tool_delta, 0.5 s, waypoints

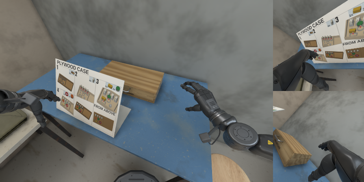R 231 386 328, -26 64 72, -21 -77 61, 96, tips 15 -12 123, 21 104 125, 4 106 126, -13 107 122, -28 104 102. L -348 372 246, 0 100 0, 8 0 -100, 96, tips 15 12 123, 21 -106 124, 4 -106 126, -13 -107 122, -28 -104 103. Base. Head 0 42. Camera 561, 0 72 69, 100 0 0

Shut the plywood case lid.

R470491468504500498500t500500500i500502500m500500500r500500500l500501500 L500504499500500500500t500500501i500500500m500500500r500500500l500499500
